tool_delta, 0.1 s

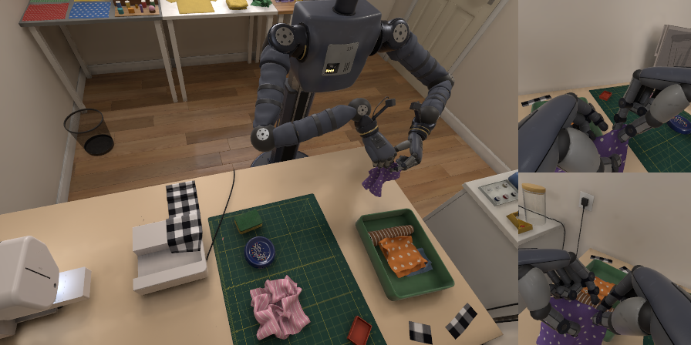R 488 665 541, 43 90 -1, 35 -17 -92, 0, tips 16 40 126, 16 55 126, 7 45 62, -10 43 56, -22 42 50. L 514 677 551, -70 67 -22, -14 18 97, 21, tips 15 -22 125, 15 -72 125, 6 -43 74, -10 -40 66, -22 -39 60. Base. Camera 1677, 6 81 58, 100 -8 0

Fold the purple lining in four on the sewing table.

R500500500500500500500t500517495i503486495m500500501r500500500l500500500 L501500503500500500495t500495499i500503500m500500500r500500500l500500499 B500500500
